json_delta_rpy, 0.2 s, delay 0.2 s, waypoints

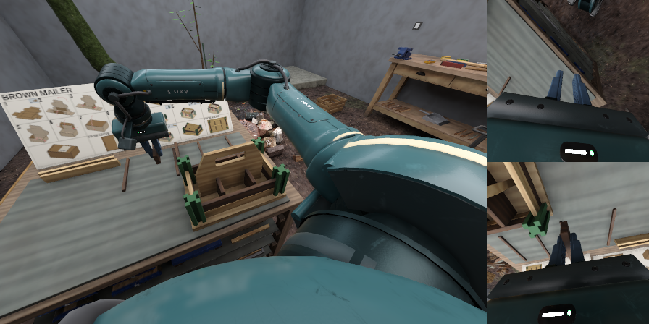R 542 -116 181, 21 -7 -97, 33 94 1, 11. L 403 298 184, 0 -29 -96, -19 94 -29, 20. Base. Head -43 43. Camera 90 -56 490, 54 -49 -68, -68 -74 0

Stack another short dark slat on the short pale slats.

{"right": {"position": {"x": -100.7, "y": -13.8, "z": 1.1}, "rotation": {"roll": -0.1, "pitch": 1.1, "yaw": 0.5}, "grip": 0.00}, "left": {"position": {"x": 0.1, "y": 0.0, "z": 0.0}, "rotation": {"roll": 0.1, "pitch": 0.1, "yaw": 0.6}}, "base": {"forward": 0.5, "left": 0.2, "turn_left": 0.0}}
